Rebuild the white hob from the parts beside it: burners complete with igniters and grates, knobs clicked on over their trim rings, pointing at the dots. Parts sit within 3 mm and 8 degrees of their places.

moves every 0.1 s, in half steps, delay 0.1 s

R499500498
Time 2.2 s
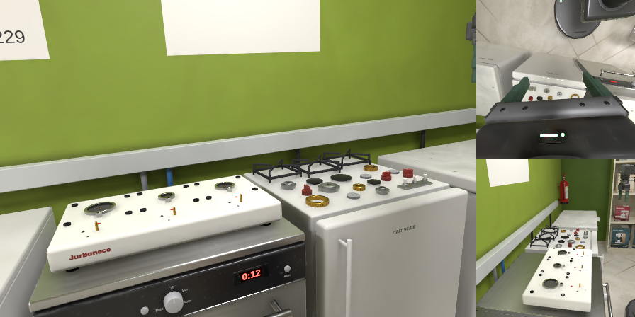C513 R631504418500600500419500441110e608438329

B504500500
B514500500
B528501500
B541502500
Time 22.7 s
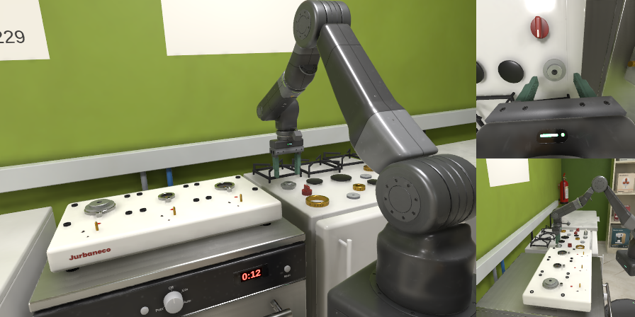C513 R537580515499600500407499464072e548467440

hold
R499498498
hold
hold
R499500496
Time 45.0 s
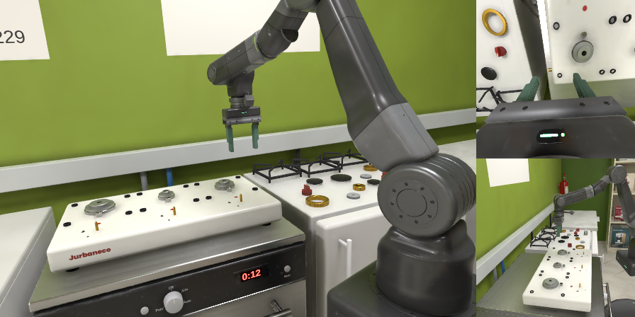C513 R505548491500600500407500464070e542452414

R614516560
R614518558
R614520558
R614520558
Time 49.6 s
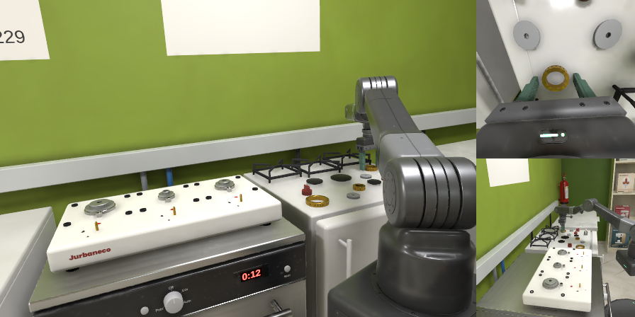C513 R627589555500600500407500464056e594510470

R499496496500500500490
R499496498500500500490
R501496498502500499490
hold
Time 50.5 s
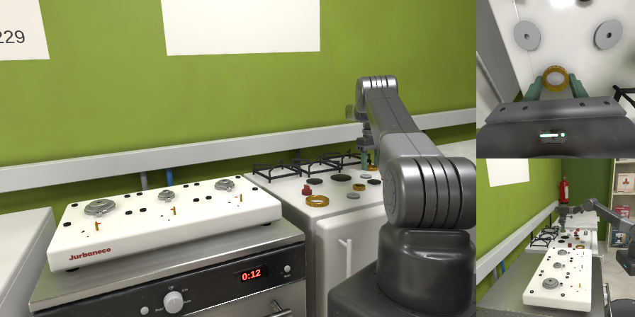C513 R627589555500600500407501464053e594509470

R459464475
R426454456500500500500
R402458440
R385462432
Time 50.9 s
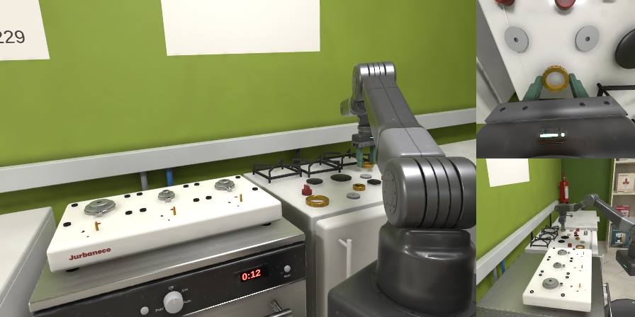C513 R616582549500600500407501464053e586491463

R383464431
R385468430
R385468430
R383470431
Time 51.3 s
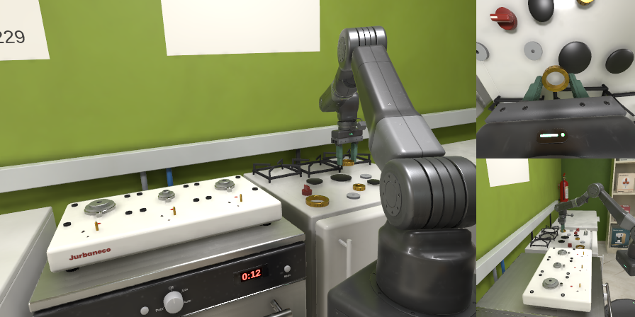C513 R591576534501600500407501464053e573474451

R383470431
R383472431
R383472431
R383474431
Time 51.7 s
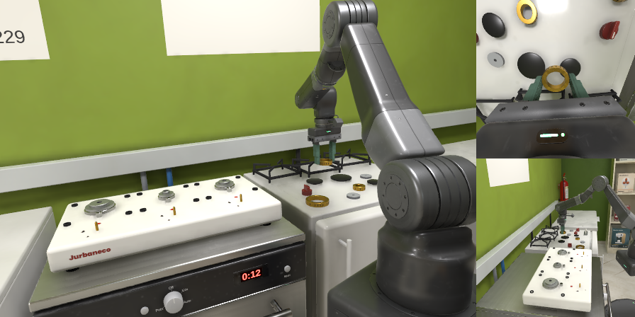C513 R566570520501600500407501464053e561463439

R385476430
R385476430
R383476431
R381478431
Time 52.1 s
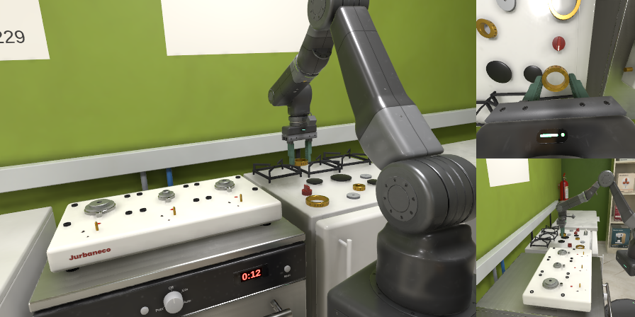C513 R541565506501600500407501464053e551457427

R381480431
R383482431
R383482431
R382486429
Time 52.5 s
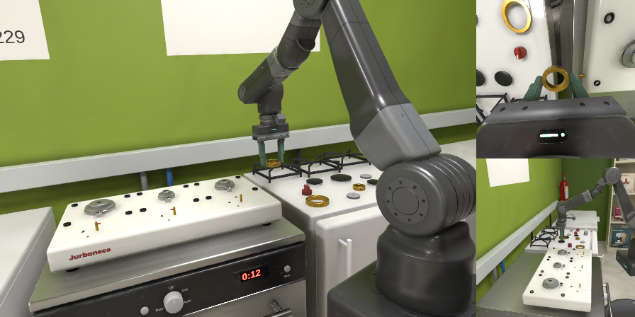C513 R516561492501600500407501464053e542454417

R383488431
R390494435
R401502442
R428510457
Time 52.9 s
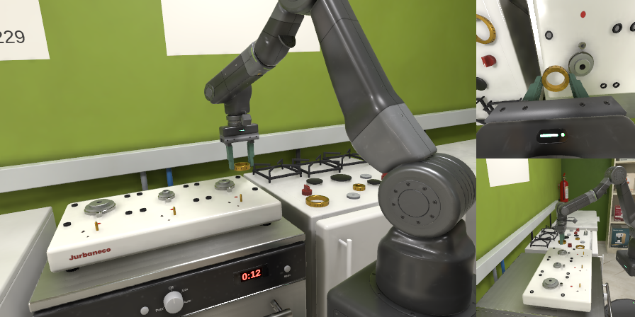C513 R491560478501600500407501464053e533454410

R456516473
R482512489
hold
hold
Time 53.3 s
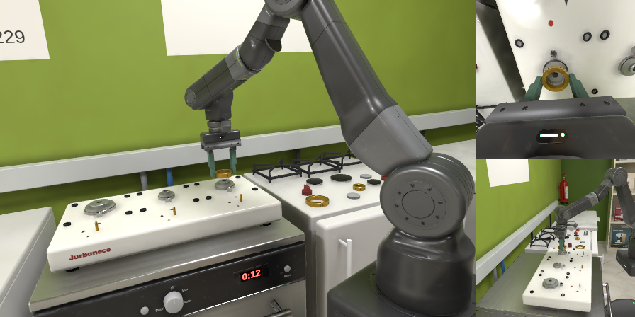C513 R483562473501600500407501464053e530455410

hold
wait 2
R504500499
hold
hold
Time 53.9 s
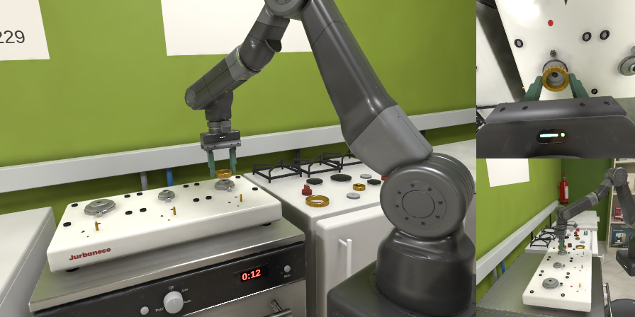C513 R483563474500600500407500464053e530455410

hold
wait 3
R502508501502500501500
R502518501
R502520501501500502500
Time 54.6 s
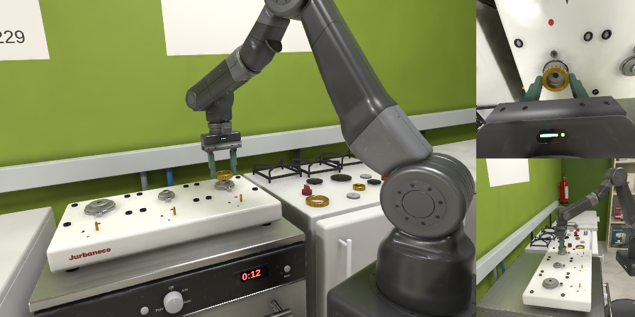C513 R483565474500600501407500464053e529456410

R500516500501500502500
hold
R501506498
hold
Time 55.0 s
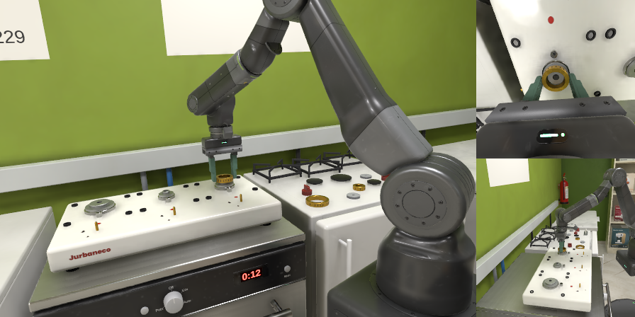C513 R483566474499600501407499464053e529456411

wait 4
R501502498
R501500498
R499500498
hold
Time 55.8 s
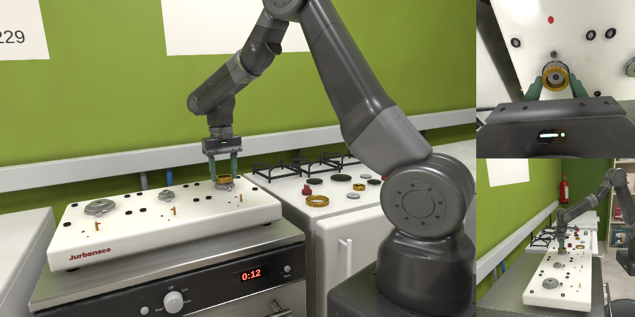C513 R483566474499600501407500464053e529456411

R501502498
R504500499
hold
hold
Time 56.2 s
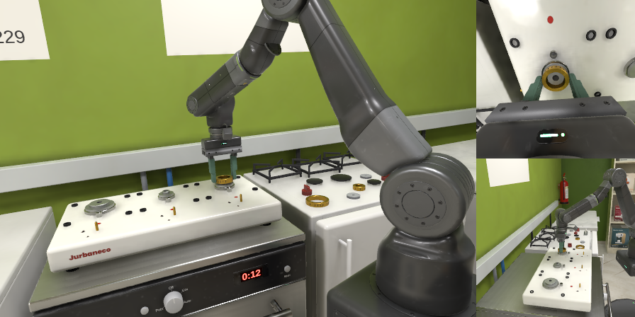C513 R483567474499600501407500464053e529456411

hold
R501504498
R501508498
R502506499
hold
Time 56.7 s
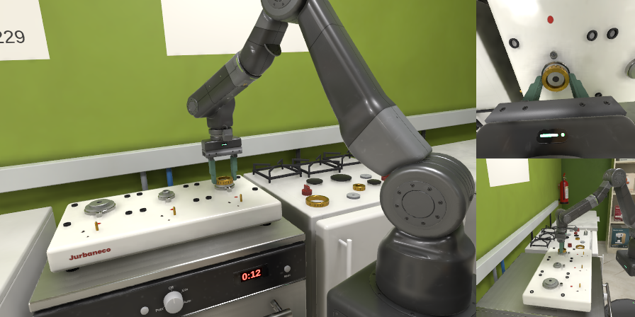C513 R483568474499600502407500464053e528457411

hold
R502502499500500500515
hold
hold
hold
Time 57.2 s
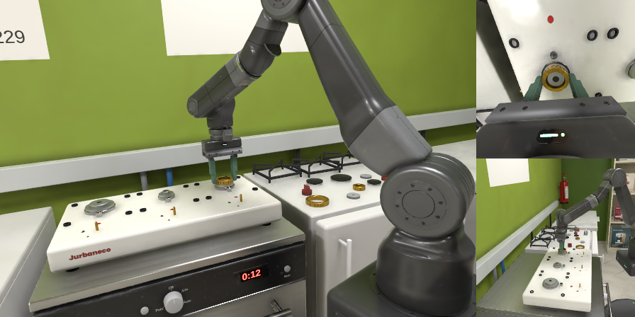C513 R483568474499600502407500464054e528457411

hold
hold
hold
hold
R502474499
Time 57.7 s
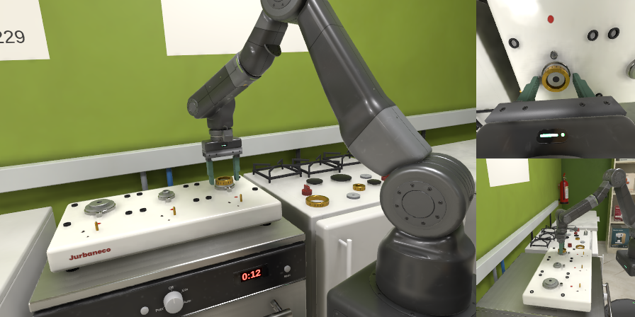C513 R483568474499600501407500464068e528457411

R511450501
R542436508
R576438517500500500488
R606456524
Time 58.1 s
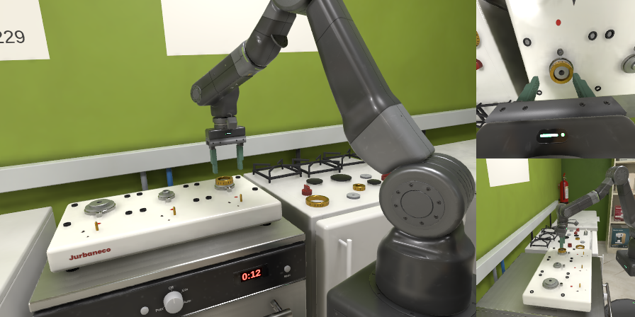C513 R491557476499600502407500464068e536452408

R619478527
R623496528
R623506528499500498500
R625512527
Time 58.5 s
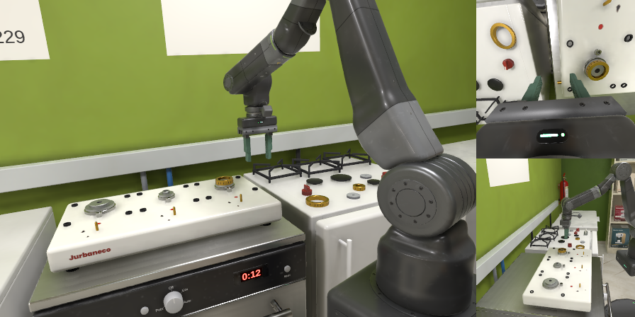C513 R517555482499600501407499464056e548448408

R625516527
R623522528
R621526528
R621528528499500498500
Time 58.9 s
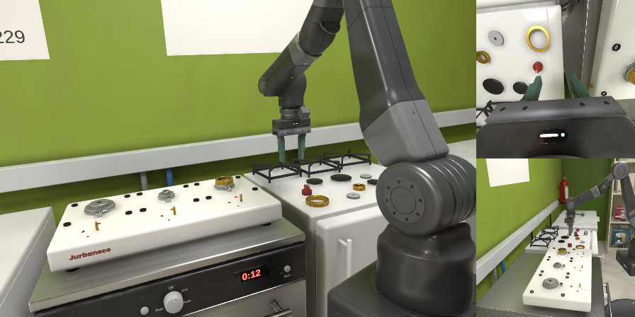C513 R543559488499600501407499464056e557448412

R621530526
R621536526
R619538527
R617542527
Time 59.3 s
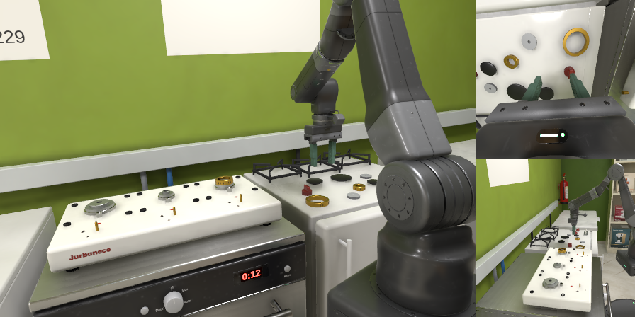C513 R569567493499600500407499464056e565451420

R614546526
R603550523
R587550518
R558544512
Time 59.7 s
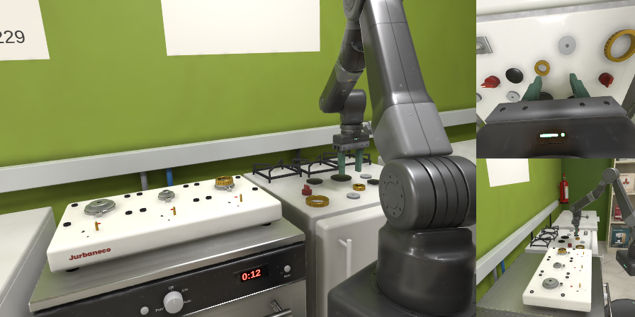C513 R591577498499600500407499464056e574456431

R533534507
R513518502
hold
hold
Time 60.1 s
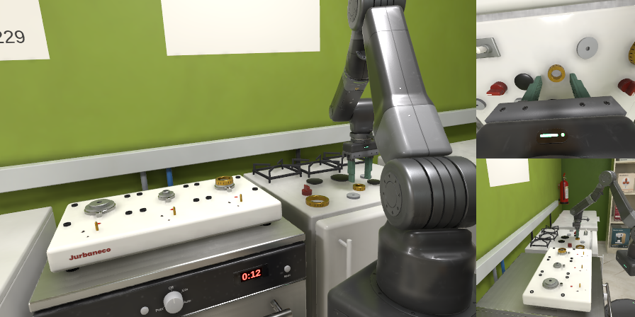C513 R595582499500600500407500464056e576459435

hold
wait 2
R497498497
hold
hold
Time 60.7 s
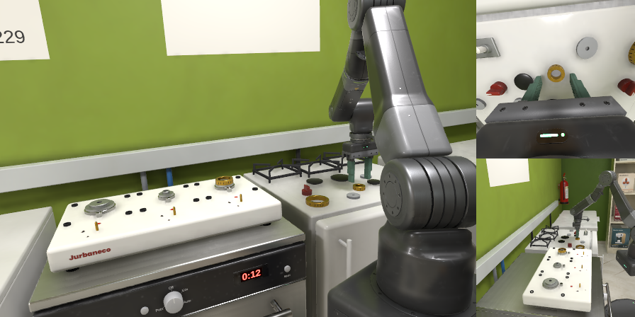C513 R595582499500600501407500464056e576459435

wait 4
R499514498
R499528498
R499532498
R499526496
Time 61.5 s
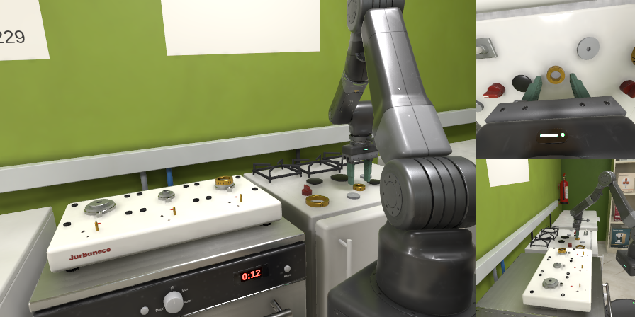C513 R595586499500600500407500464056e576461437

hold
R499502496
hold
R499500498500500500460
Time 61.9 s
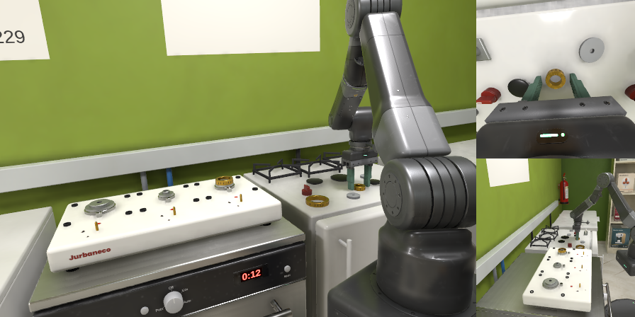C513 R595588499500600501407500464056e576462438

R499500498500500500460
R499498498500500500460
R499498498500500500460
R499498498500500500490
R499498498500500500490
R501498498500500500490
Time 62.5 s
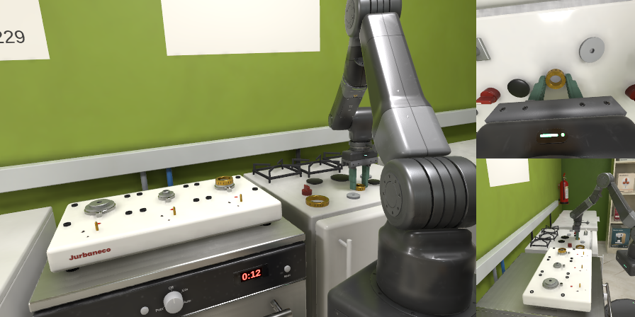C513 R595589499500600500407500464039e576462439

hold
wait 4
R481480493
R458462486
R424454475
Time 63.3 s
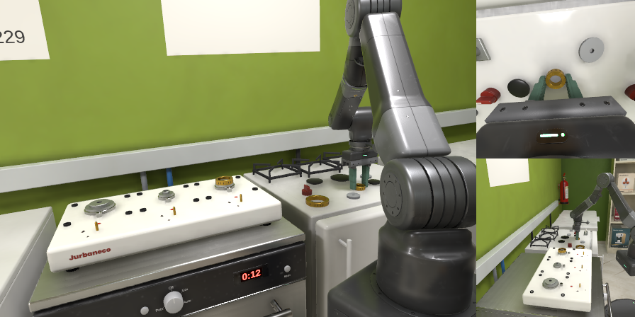C513 R592586499500600500407500464039e574460436

R396456469
R381458465
R376460464
R376462462
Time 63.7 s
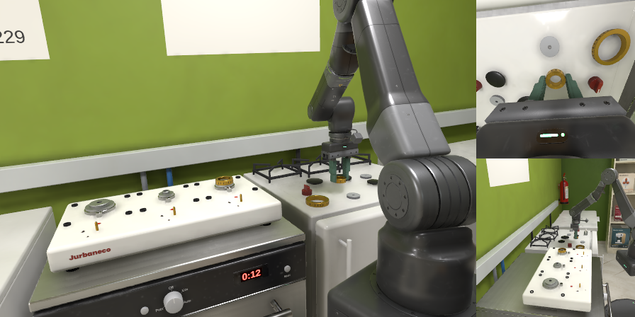C513 R570577493500600500407500464039e563453425

R376464462
R376466462
R374468463
R374468463
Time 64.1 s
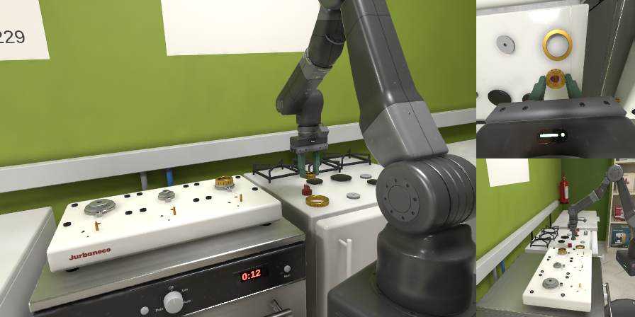C513 R544570486500600500407501464039e553450416

R374470463
R374470463
R374472463
R374474463
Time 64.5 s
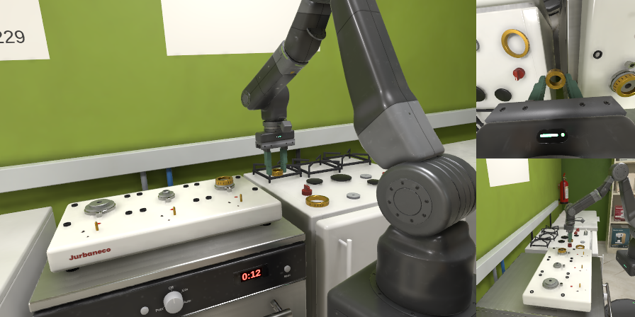C513 R517564478500600500407501464039e544449409

R372476463
R372478463
R372478463
R374482465
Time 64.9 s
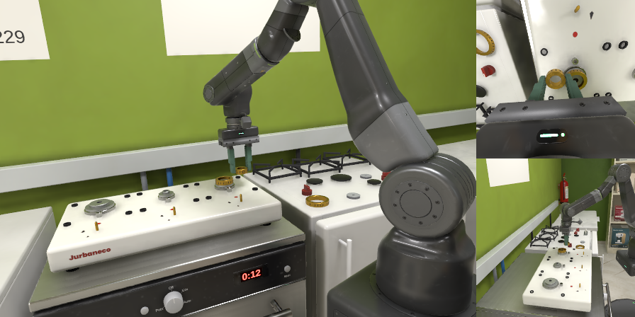C513 R489559471500600500407501464039e533452406

R374484463
R372490463
R374496465
R383506466
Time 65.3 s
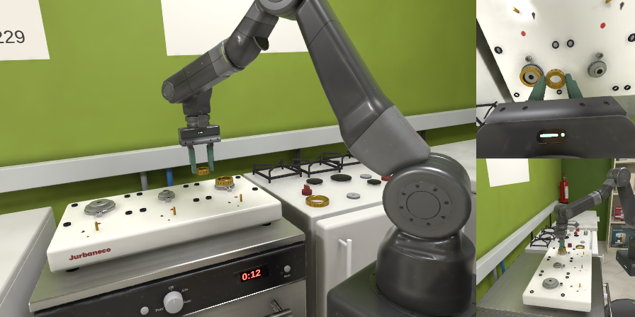C513 R462557463500600500407500464039e520459404

R399516470
R431526479
R463528488
R489518497
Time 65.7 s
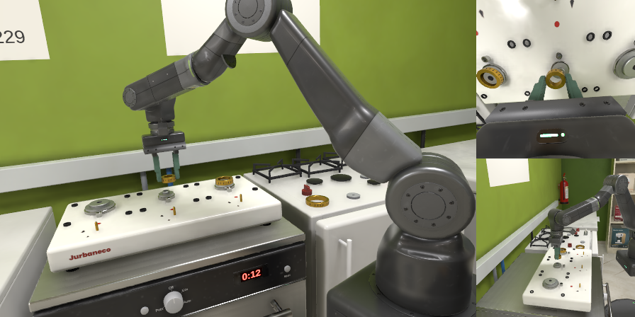C513 R443561458500600500407501464039e509466404

hold
hold
R502498499
hold
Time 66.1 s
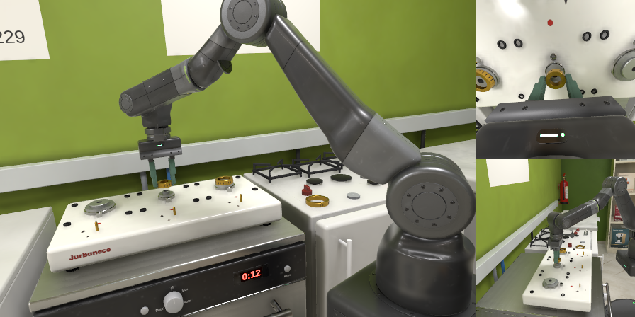C513 R442563458500600500407500464039e509467405

hold
hold
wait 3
R506498500
hold
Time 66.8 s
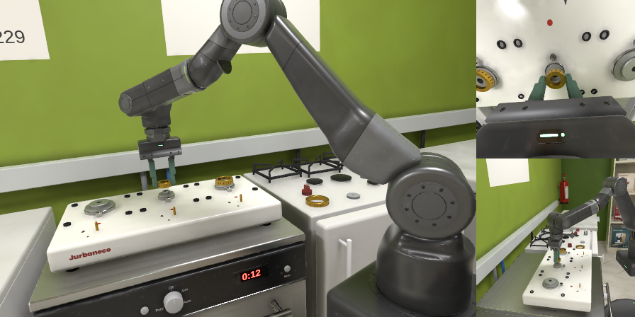C513 R442563458500600500407500464039e509467405

hold
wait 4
R504508501
R504516501
R502518499
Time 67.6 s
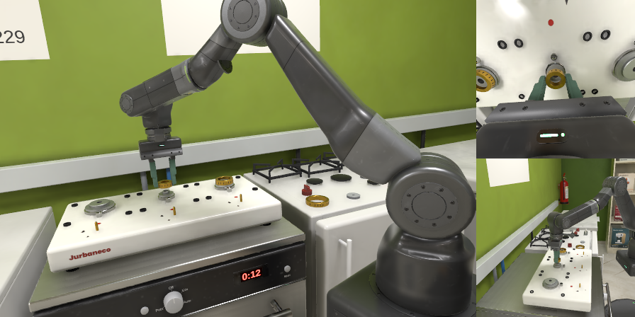C513 R442564458500600500407500464039e508467405

R502512499501500502500
R502506499
hold
hold
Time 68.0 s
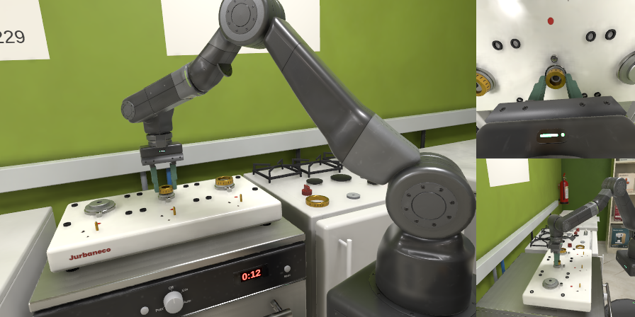C513 R442567458499600500407499464039e508468405

R502502499
R504506499
hold
R502500499
